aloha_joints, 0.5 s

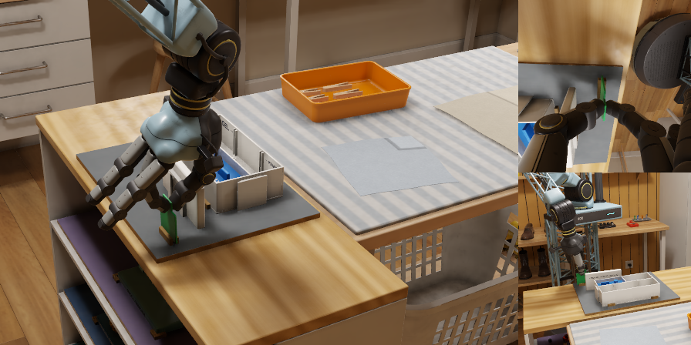R joints 69 54 52 108 -41 50 -163, 589 -263 86, -5 23 -97, -97 24 10, 0, tips 0 -11 174, 30 115 165, 0 8 177, -30 112 168. Torso joints 570. Camera -104 -1151 755, 62 62 -48, 72 -70 2
[1.209, 0.947, 0.914, 1.893, -0.708, 0.869, -2.837, 0.00, 0.000, -0.011, 0.174, 0.030, 0.115, 0.165, 0.000, 0.008, 0.177, -0.030, 0.112, 0.168, 0.570]

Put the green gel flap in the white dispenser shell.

[1.227, 0.864, 0.954, 1.900, -0.630, 0.885, -2.714, 0.00, 0.000, 0.014, 0.162, 0.030, 0.100, 0.174, 0.000, -0.029, 0.153, -0.030, 0.109, 0.170, 0.571]
